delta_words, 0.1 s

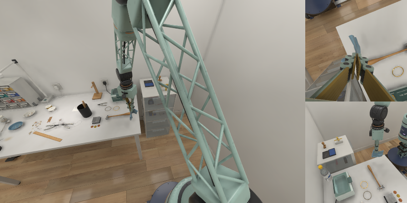R -188 651 618, 0 100 0, -95 -1 31, 1. Camera 829, 0 67 74, 100 0 0

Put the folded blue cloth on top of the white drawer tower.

R right 27 up 15 away 22 ccw 16 close 1
